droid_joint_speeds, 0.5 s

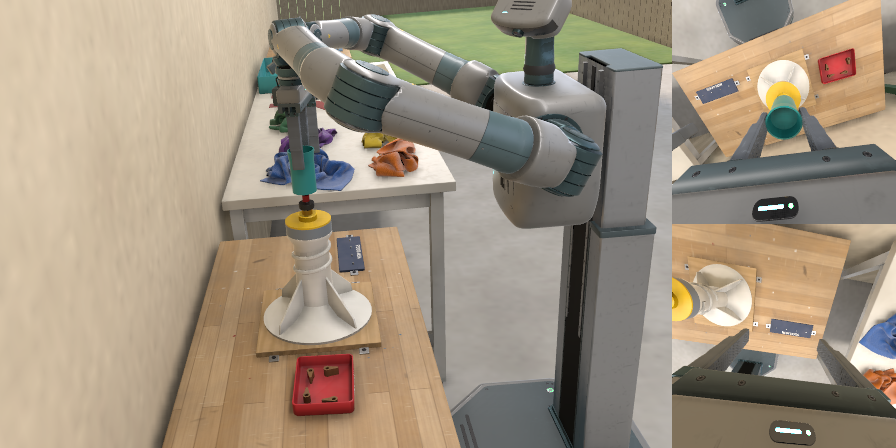R joints 117 45 -97 106 -68 97 59, 554 -247 363, 0 0 -100, 3 -100 0, 128. L joints 116 18 -90 90 114 -98 -117, 575 36 407, 0 1 -100, 17 99 1, 57. Torso joints 633. Base. Camera 495 1434 869, 1 -91 -41, -100 2 -8

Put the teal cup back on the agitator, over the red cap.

[0.00, 0.00, 0.00, 0.00, 0.00, 0.00, 0.00, 0.00, -0.10, 0.03, -0.03, 0.11, -0.09, 0.08, 0.06, 0.57, 0.000, 0.000, 0.000, 0.000]
